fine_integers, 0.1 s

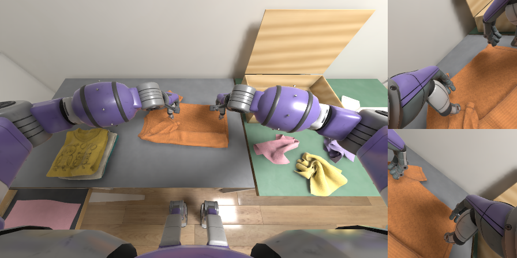R 473 -119 77, -5 0 -100, 100 5 -5, 34, tips 15 22 124, 21 71 126, 4 72 125, -13 72 122. L 475 92 77, -5 2 -100, -96 27 6, 34, tips 15 -22 124, 21 -71 126, 4 -71 126, -13 -72 122. Base. Head 0 62. Camera 125 0 571, 47 0 -88, 0 -100 0
47340,-11905,7658,-21325,-22523,554,3436,1504,2209,12440,2058,7129,12563,404,7161,12518,-1255,7226,12157,47498,9164,7673,18845,-24760,-735,3412,1488,-2191,12438,2082,-7076,12573,375,-7130,12572,-1293,-7197,12168,0,0,0,-6,10826

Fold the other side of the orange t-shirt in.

48355,-12105,7658,-21563,-22381,457,3067,1504,2309,12440,2058,7029,12563,404,7061,12518,-1256,6825,12157,49113,9251,7672,18533,-25027,-551,1813,1588,-3591,12138,2082,-6276,12373,375,-6630,12372,-1295,-6796,12168,-25,1,0,-8,10823
